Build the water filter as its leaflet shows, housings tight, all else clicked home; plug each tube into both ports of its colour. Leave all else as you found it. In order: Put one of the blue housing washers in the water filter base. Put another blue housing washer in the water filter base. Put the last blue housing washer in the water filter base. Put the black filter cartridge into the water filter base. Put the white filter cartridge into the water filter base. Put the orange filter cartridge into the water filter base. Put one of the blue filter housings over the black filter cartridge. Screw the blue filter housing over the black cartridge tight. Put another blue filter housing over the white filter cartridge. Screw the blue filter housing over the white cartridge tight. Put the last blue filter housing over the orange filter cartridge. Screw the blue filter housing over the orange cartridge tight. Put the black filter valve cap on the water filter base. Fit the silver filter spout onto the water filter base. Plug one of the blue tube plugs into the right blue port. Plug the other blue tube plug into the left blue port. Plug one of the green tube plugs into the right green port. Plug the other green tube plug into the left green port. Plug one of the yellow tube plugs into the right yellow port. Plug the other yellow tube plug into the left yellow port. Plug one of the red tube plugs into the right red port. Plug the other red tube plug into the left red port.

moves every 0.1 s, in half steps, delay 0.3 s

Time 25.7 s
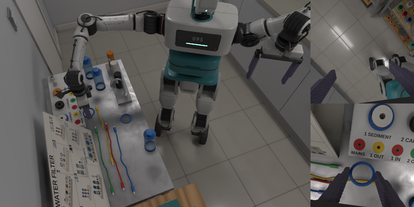C553 R412759430501600500466500594061e422678503 L615684416500600500402500522128e671632464

R390490542
R395508539
R408524533
R444520519
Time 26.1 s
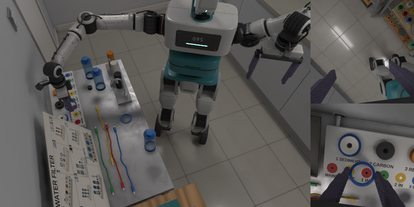C553 R388756440501600500467500594061e421678506 L615684416500600500402500522128e671632464

R482508506
hold
hold
hold
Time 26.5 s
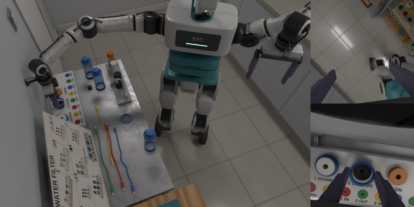C553 R372760446501600500467500594061e422680501 L615684416500600500402500522128e671632464

hold
R500508500
R500518500
R500520500
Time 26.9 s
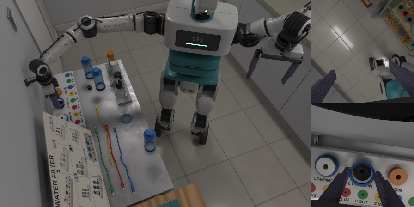C553 R372760446500600500466500594061e422680501 L615684416500600500402500522128e671632464

R500520500
R500520500
R500518500
R500510500
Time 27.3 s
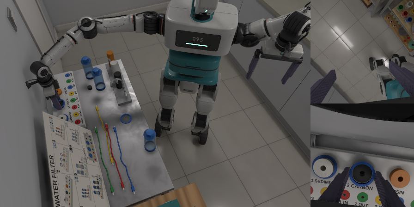C553 R372763446500600500466500594061e422681500 L615684416500600500402500522128e671632464

hold
hold
R500502500500500500511
hold
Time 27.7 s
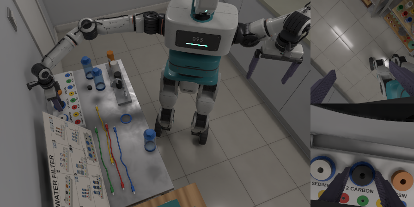C553 R372766446500600500466500594061e422682500 L615684416500600500402500522128e671632464

hold
hold
hold
hold
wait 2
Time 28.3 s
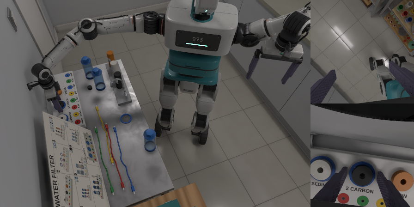C553 R372766446500600500466500594072e422682500 L615684416500600500402500522128e671632464

R511470498500500500506
R527444495
R565454488
R597482480e499490545
R610496477
R613498480
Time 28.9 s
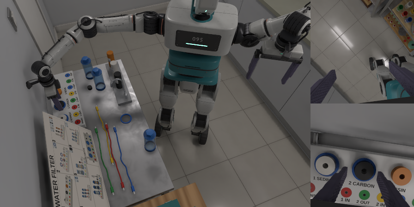C553 R375760445500600500466500594072e421680503 L615684416500600500402500522128e671632464

R615500479
R615500479
R615500479
R614500477
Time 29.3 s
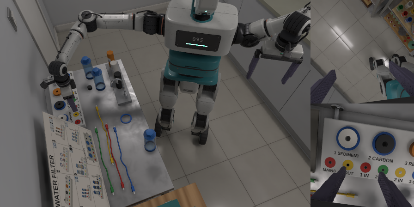C553 R398757441499600500466500594078e421679512 L615684416500600500402500522128e670632464

R614502477e502484468
R615502479
R614500477499500498500
R613500480
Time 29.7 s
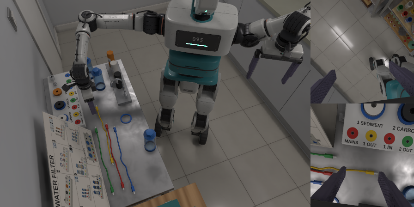C553 R423757436499600500466500594078e421679511 L615684416500600500402500522128e670632464

R612500478e514476436
R606500479e518478432
R565500488
R521500497
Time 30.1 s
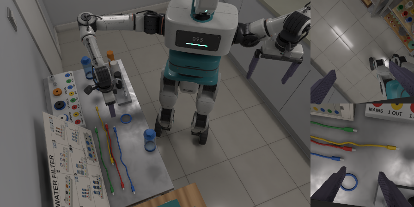C553 R448757432499600500466500594078e422676500 L615684416500600500402500522128e671632464

hold
R498500501
hold
hold
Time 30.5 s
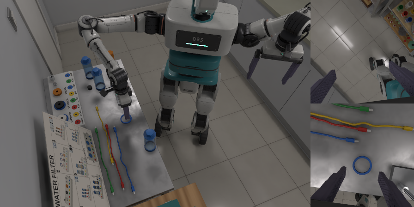C553 R463757429499600500466500594078e425672491 L615684416500600500402500522128e671632464

R499534498
R499568498
R499578498
R499566498
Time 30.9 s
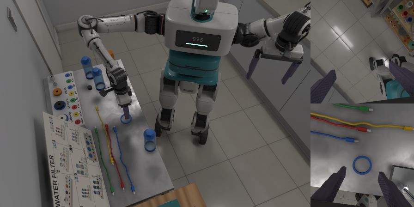C553 R463757429500600500466500594078e425673491 L615684416500600500402500522128e671632464

R500542500
R500520500e501500495
R500506500
hold
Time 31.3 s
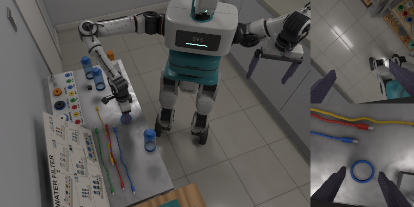C553 R463772428500600500466500594078e425678487 L615684416500600500402500522128e671632464

hold
R500500500500500500495
hold
hold
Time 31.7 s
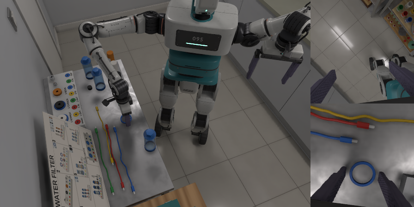C553 R463775429500600500466500594078e425678487 L615684416500600500402500522128e671632464

hold
R500500500500500500495
hold
R500500500500500500495
hold
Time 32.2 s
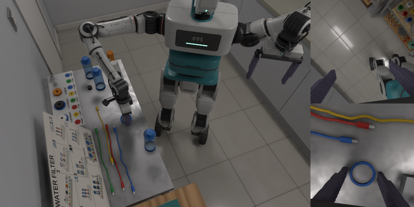C553 R463775429500600500466500594067e425678487 L615684416500600500402500522128e671632464

R500500500500500500495
hold
hold
hold
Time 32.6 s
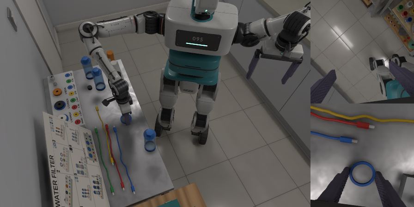C553 R463775429500600500466500594061e425678487 L615684416500600500402500522128e671632464

R479476508500500500495
R455454515
R424454524500500500504
R400468531
R389478535
R387478536
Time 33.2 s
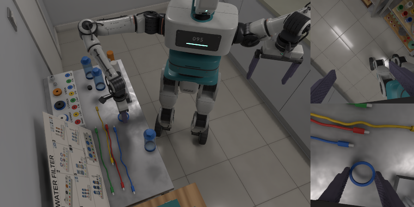C553 R458770430500600500466500594061e424677492 L615684416500600500402500522128e671632464

R387478536
R389480535
R388480534
R386478535
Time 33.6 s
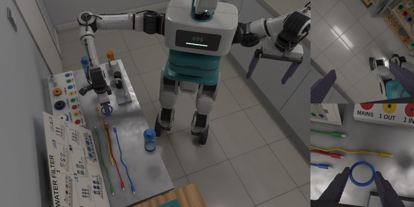C553 R435764437501600500466501594061e421680510 L615684416500600500402500522128e671632464

R387480536
R388480538
R389482540
R392484545
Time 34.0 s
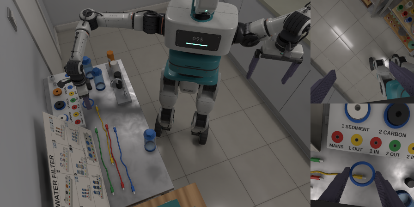C553 R410759445501600500466501594061e421682519 L615684416500600500402500522128e671632464

R394488553
R400496559
R412520559
R429540553
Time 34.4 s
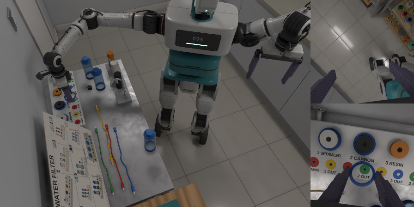C553 R385755454501600500466501594061e421682520 L615684416500600500402500522128e671632464

R458532532
R486512511
hold
hold
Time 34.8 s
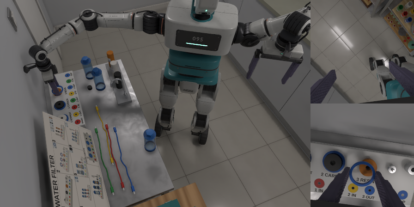C553 R366758467501600500467501594061e421682518 L615684416500600500402500522128e671632464

hold
hold
R501508497
R502516499
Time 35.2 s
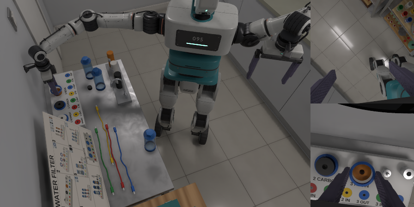C553 R364760469500600500466500594061e421683517 L615684416500600500402500522128e671632464

R500520500
R500520500
R500520500
R500518500
